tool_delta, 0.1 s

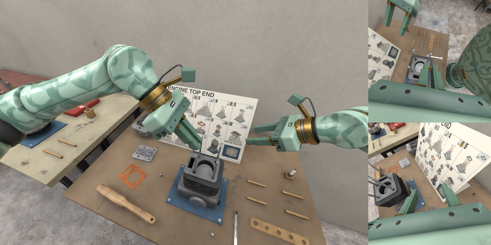R 231 331 312, -57 65 50, 65 -2 76, 60. L 27 250 213, 63 74 -23, -34 0 -94, 9. Base. Head 0 41. Camera 568, 0 66 75, 100 0 0

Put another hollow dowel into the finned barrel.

R500500500 L493500507500500500491 B500500500
